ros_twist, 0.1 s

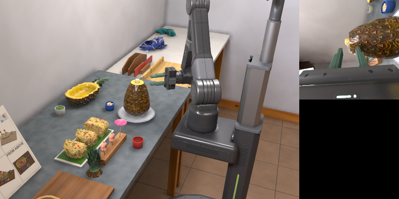R 356 -110 1048, 77 63 0, 0 0 -100, 32. Base. Camera -180 1444 1807, 29 -83 -47, -93 -35 4

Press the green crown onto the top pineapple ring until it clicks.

twist: {linear: {x: 0.004, y: -0.001, z: 0.002}, angular: {x: 0.00, y: 0.00, z: 0.00}}
gripper: {position: 0.032}
cmd_vel: {linear: {x: 0.000, y: 0.000}, angular: {z: 0.00}}
